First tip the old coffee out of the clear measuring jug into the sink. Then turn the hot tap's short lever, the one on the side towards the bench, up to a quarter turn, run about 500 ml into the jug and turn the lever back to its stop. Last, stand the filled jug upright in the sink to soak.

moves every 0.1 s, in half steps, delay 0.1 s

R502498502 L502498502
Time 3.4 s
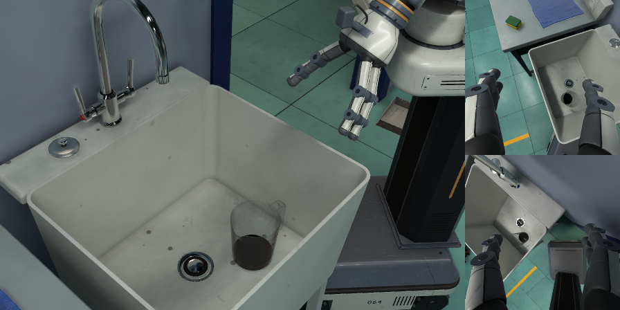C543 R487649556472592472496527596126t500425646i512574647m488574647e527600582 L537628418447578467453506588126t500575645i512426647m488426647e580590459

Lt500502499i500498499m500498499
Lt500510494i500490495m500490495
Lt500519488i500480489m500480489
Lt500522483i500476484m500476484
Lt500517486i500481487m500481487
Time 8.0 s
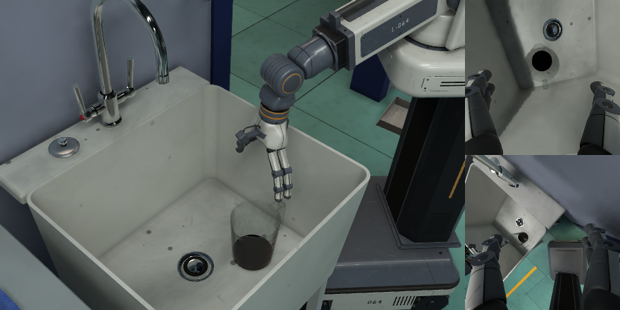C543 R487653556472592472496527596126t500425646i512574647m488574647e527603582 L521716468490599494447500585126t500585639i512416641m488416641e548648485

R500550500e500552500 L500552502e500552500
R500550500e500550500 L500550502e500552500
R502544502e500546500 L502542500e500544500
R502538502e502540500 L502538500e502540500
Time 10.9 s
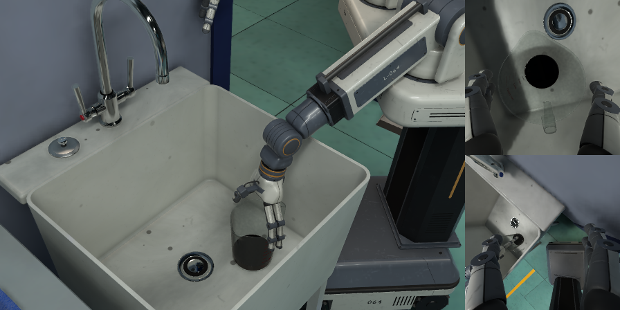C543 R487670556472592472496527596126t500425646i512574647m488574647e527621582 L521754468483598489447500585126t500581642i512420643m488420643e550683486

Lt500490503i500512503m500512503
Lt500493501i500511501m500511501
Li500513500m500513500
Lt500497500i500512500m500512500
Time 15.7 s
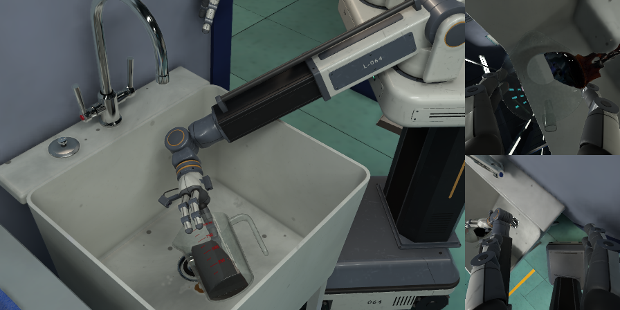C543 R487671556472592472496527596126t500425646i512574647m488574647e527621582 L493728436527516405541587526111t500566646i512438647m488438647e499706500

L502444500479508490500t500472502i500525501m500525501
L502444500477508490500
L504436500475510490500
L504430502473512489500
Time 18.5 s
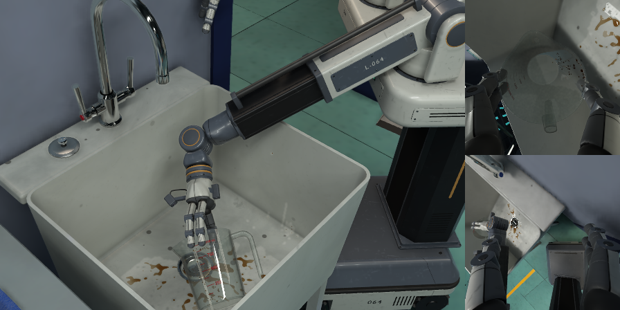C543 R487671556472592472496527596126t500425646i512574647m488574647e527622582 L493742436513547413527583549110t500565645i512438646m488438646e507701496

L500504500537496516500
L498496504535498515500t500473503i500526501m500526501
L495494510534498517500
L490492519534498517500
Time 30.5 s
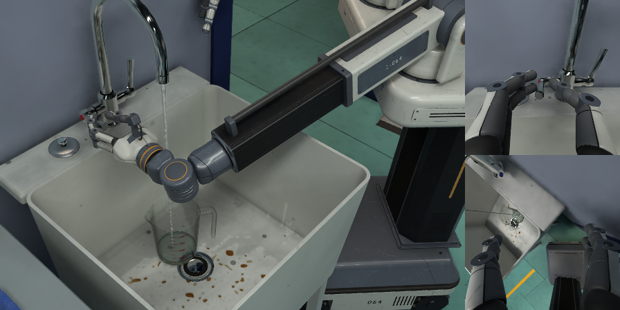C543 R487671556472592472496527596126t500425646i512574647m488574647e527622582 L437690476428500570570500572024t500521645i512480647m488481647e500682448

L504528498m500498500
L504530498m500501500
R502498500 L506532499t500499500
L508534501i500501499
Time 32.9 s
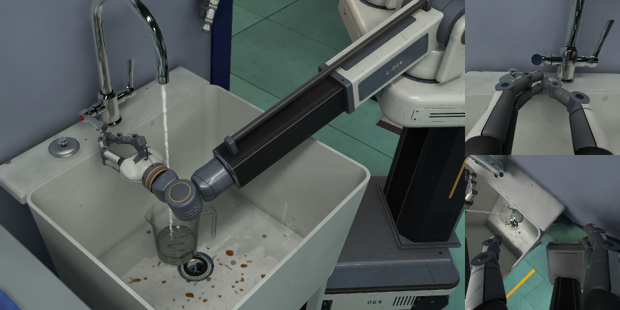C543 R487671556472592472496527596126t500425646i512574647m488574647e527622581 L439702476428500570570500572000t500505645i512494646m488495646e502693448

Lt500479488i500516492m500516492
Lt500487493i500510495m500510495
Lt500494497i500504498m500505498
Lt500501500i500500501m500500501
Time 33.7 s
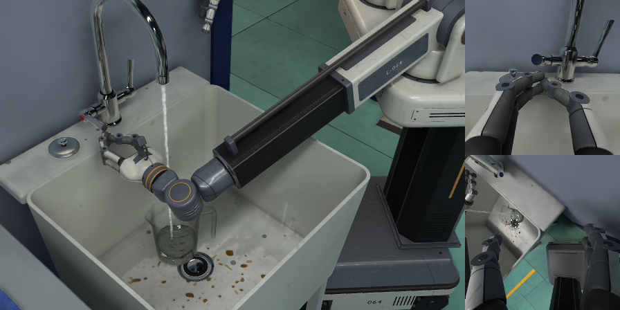C543 R487671556472592472496527596126t500425646i512574647m488574647e527622581 L439702476428500570570500572000t500504644i512495645m488495646e502693448

hold
Lm500501500
Lt500499500i500501500
hold
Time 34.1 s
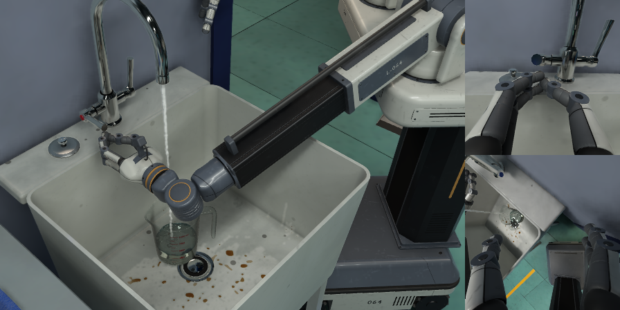C543 R487671556472592472496527596126t500425646i512574647m488574647e527622581 L439702476428500570570500572000t500504644i512495645m488495646e502693448

hold
hold
hold
hold
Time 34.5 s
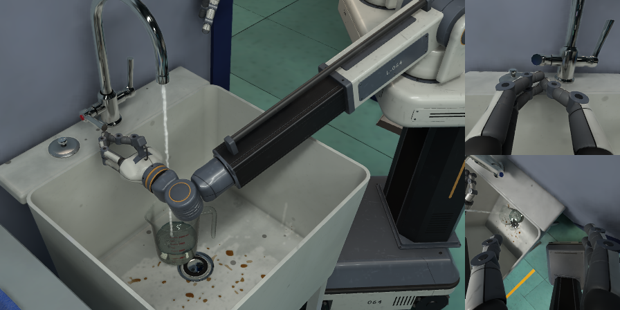C543 R487671556472592472496527596126t500425646i512574647m488574647e527622581 L439702476428500570570500572000t500504644i512495646m488495646e502693448

hold
hold
hold
hold
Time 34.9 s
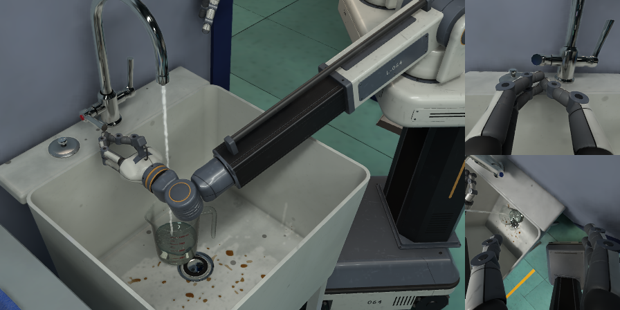C543 R487671556472592472496527596126t500425646i512574647m488574647e527622581 L439702476428500570570500572000t500504644i512495646m488495646e502693448

hold
hold
hold
hold
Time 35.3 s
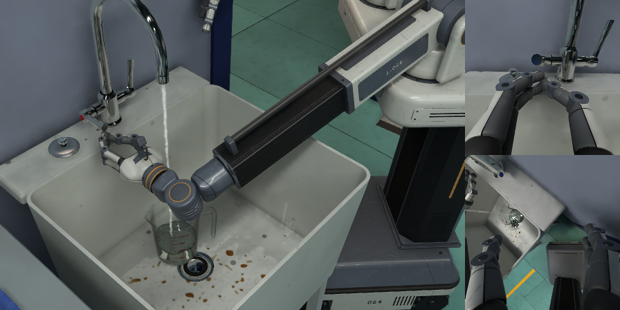C543 R487671556472592472496527596126t500425646i512574647m488574647e527622581 L439702476428500570570500572000t500504644i512495646m488495646e502693448

hold
hold
hold
hold
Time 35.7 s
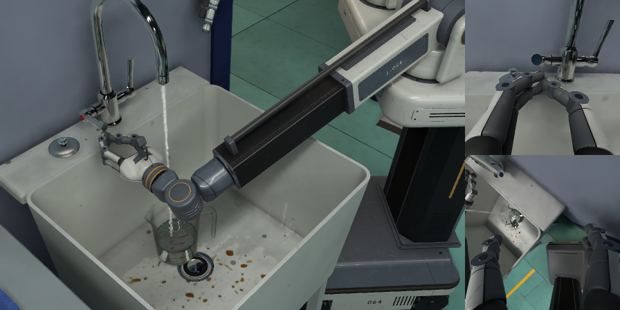C543 R487671556472592472496527596126t500425646i512574647m488574647e527622581 L439702476428500570570500572000t500504644i512495646m488495646e502693448

hold
hold
hold
hold
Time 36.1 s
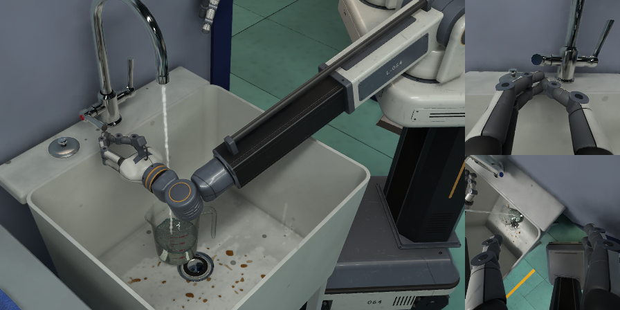C543 R487671556472592472496527596126t500425646i512574647m488574647e527622581 L439702476428500570570500572000t500504644i512495646m488495646e502693448

hold
hold
hold
hold
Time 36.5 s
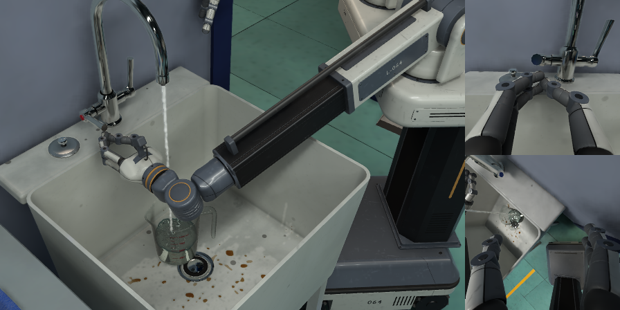C543 R487671556472592472496527596126t500425646i512574647m488574647e527622581 L439702476428500570570500572000t500504644i512495646m488495646e502693448

L502494500
L502484500
L502472500
L500458504
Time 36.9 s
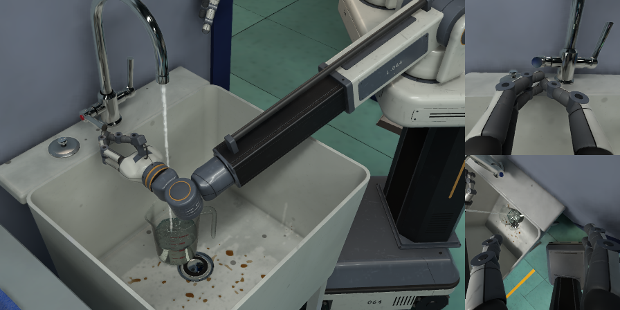C543 R487671556472592472496527596126t500425646i512574647m488574647e527622581 L439699476428500570570500572000t500504644i512495646m488495646e502690448

L495450508
R502496502 L489440513
L484440517
L476448520
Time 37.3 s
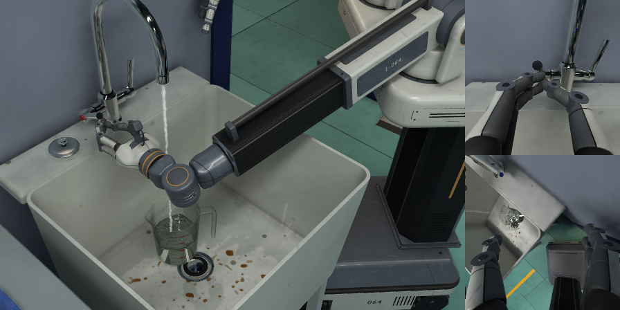C543 R487670556472592473496527596126t500425646i512574647m488574647e527621581 L437690478428500570570500572000t500504644i512497645m488495646e501682449

L470454523
L463460529
L461466530
L463476531i500497502
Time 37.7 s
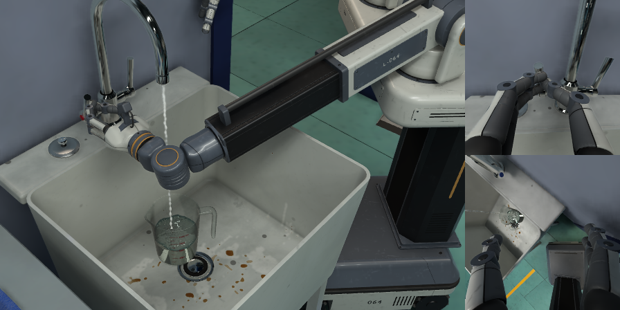C543 R487670556472592473496527596126t500425646i512574647m488574647e527621581 L431683482429500570570500571000t500505645i512499644m488496646e495676453

L467486527i500496502
L472492523t500499499
L476496522
Li500496502
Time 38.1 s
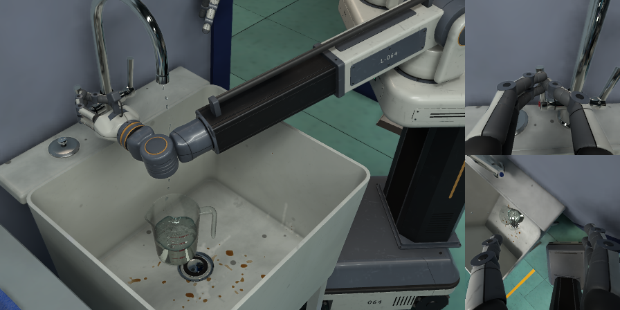C543 R487670556472592473496527596126t500425646i512574647m488574647e527621581 L426681485428500570570500572000t500506645i512498644m488499644e491675455

L489500513
hold
hold
L500500504
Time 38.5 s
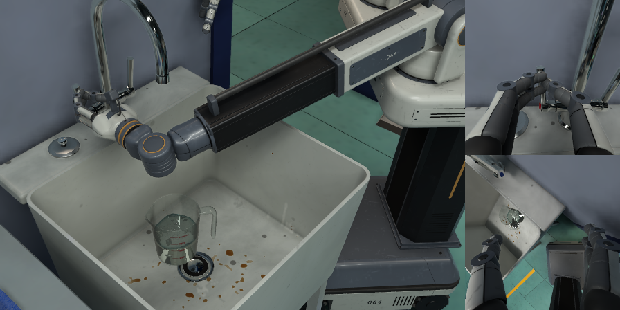C543 R487670556472592473496527596126t500425646i512574647m488574647e527621582 L426681485428500570570500572000t500506644i512499644m488499643e491675455

L509500495t500499499m500496502
L526500476t500503500i500493502m500493502
L546502456498500498500t500505501i500493502m500493502
L566500440495500493500t500516501i500485501m500485501
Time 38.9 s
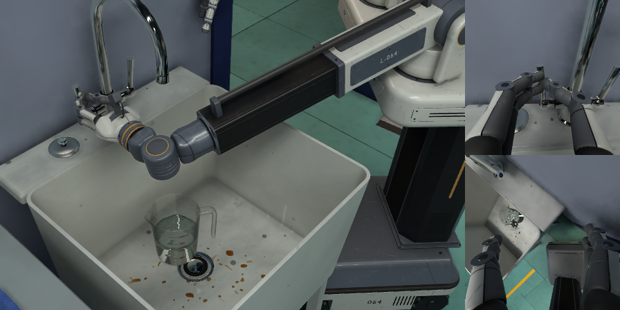C543 R487670556472592472496527596126t500425646i512574647m488574647e527621582 L431682481428501570570500572000t500508644i512492646m488493646e495675452

L575498431491500491500t500522501i500479501m500479501
L580498425487500489500t500526500i500478500m500475500
L580500425485500485500t500527500i500474500m500472500
L579500427482500480500t500526500i500472500m500472500
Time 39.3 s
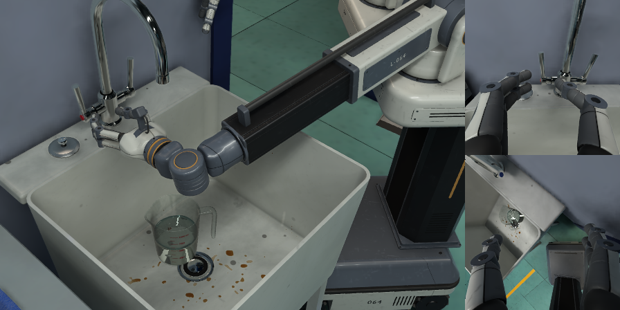C543 R487670556472592472496527596126t500425646i512574647m488574647e527621581 L446682466429512569570500572052t500537646i512468647m488467647e509669440

L577498429480500478500t500523500i500474500m500475500
L568498438478500480500
L555500449480500482500t500507500i500492499
L540500466485502485500
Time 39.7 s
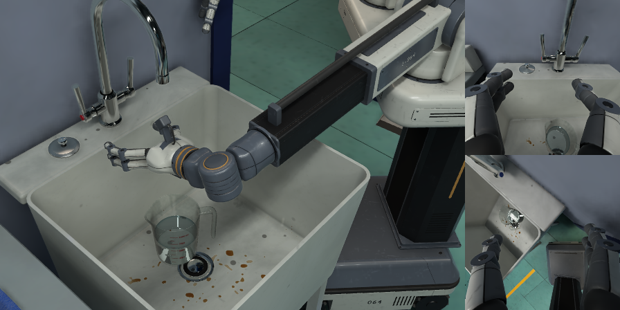C543 R487670556472592472496527596126t500425646i512574647m488574647e527621582 L460683453432532566569501572099t500559646i512443647m488443647e519660431

L524498480491502489500
L511496491
L504496498
hold
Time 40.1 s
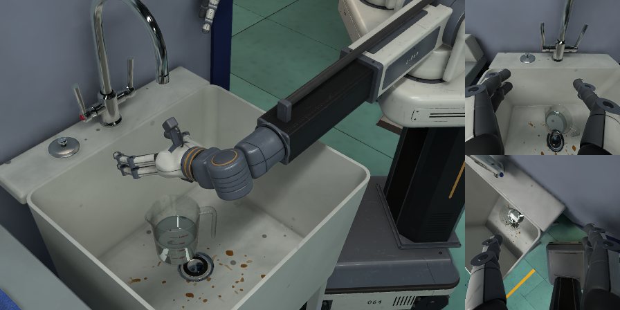C543 R487670556472592472496527596126t500425646i512574647m488574647e527621581 L463683450434538565570500571100t500559646i512442647m488442647e521657429

hold
hold
hold
hold
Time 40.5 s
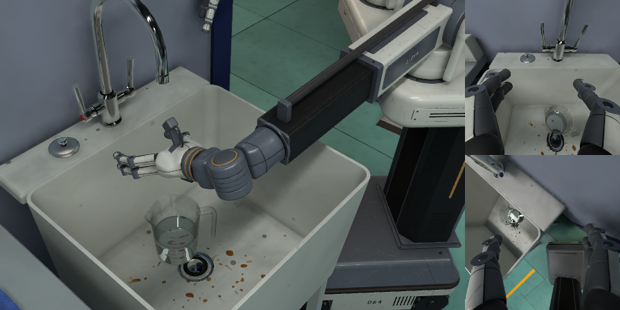C543 R487670556472592472496527596126t500425646i512574647m488574647e527621581 L463683450434538565570500571100t500559646i512442647m488442647e521657429

L500496504
hold
hold
L502498500
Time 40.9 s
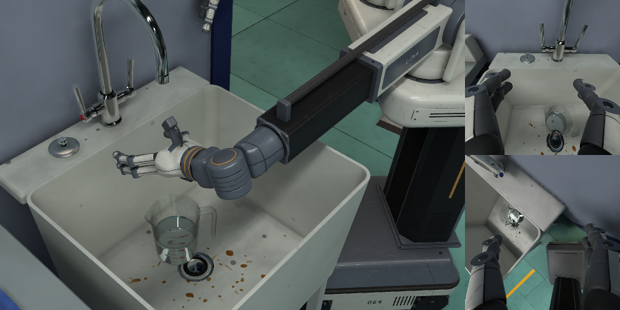C543 R487670556472592472496527596126t500425646i512574647m488574647e527621582 L463683450434538565570500571100t500559646i512442647m488442647e521657429

hold
hold
hold
hold
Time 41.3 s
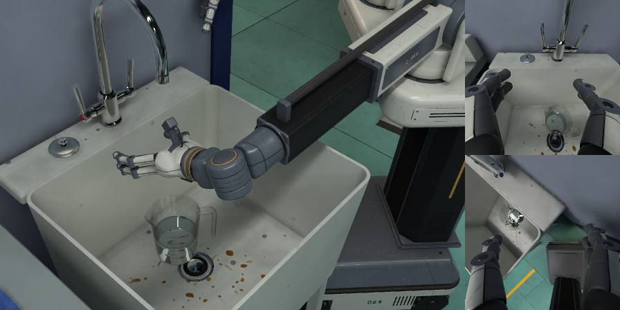C543 R487670556472592472496527596126t500425646i512574647m488574647e527621582 L463683450434538565570500571100t500559646i512442647m488442647e521657429

hold
hold
hold
hold
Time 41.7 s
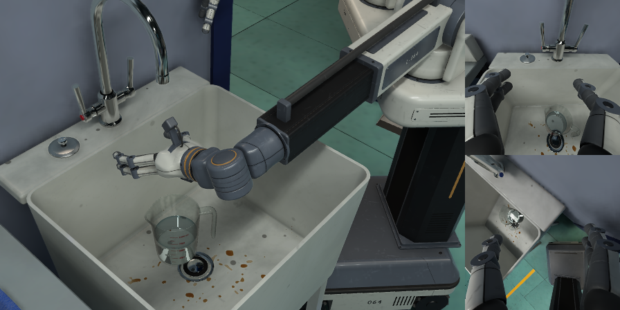C543 R487670556472592472496527596126t500425646i512574647m488574647e527621582 L463683450434538565570500571100t500559646i512442647m488442647e521657429

hold
hold
hold
hold
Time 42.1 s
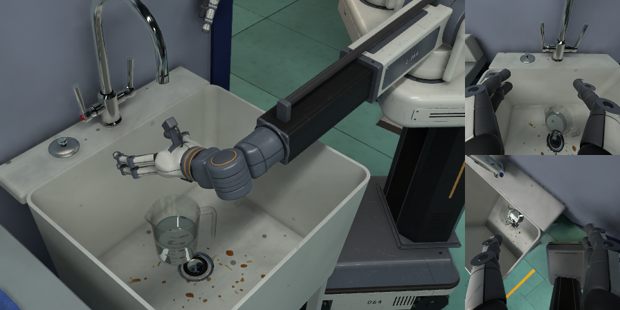C543 R487670556472592472496527596126t500425646i512574647m488574647e527621582 L463683450434538565570500571100t500559646i512442647m488442647e521657429

done
